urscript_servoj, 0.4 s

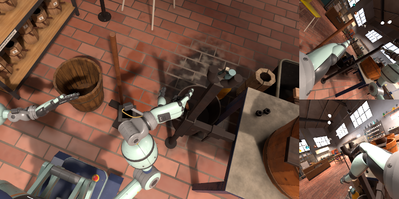R joints 81 28 -19 100 -8 -95 82, 636 -371 1063, 95 -2 -32, 12 -91 40, 58, tips 15 -3 124, 15 96 126, 6 43 74, -10 40 66. L joints 98 64 -102 130 145 9 36, 468 47 800, -10 -100 0, -99 10 3, 28, tips 55 -104 75, 26 -140 101, 5 -154 102, -18 -145 97. Torso joints 13. Camera 291 -354 1719, 39 8 -92, 36 -93 7
servoj([1.4154, 0.4934, -0.3340, 1.7511, -0.1414, -1.6606, 1.4347]) # right
rq_move(101) # right
set_thumb([0.015, -0.003, 0.124]) # right
set_index([0.015, 0.096, 0.126]) # right
set_middle([0.006, 0.043, 0.074]) # right
set_ring([-0.010, 0.040, 0.066]) # right
servoj([1.7134, 1.1159, -1.7731, 2.2758, 2.5301, 0.1582, 0.6299]) # left
rq_move(180) # left
set_thumb([0.055, -0.104, 0.075]) # left
set_index([0.026, -0.140, 0.101]) # left
set_middle([0.005, -0.154, 0.102]) # left
set_ring([-0.018, -0.145, 0.097]) # left
set_torso([0.013])

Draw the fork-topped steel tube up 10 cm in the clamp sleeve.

servoj([1.3422, 0.5099, -0.1604, 1.6950, -0.1439, -1.5782, 1.6143]) # right
rq_move(100) # right
set_index([0.015, 0.096, 0.125]) # right
servoj([1.7124, 1.1158, -1.7724, 2.2757, 2.5295, 0.1582, 0.6300]) # left
rq_move(179) # left
set_index([0.027, -0.143, 0.098]) # left
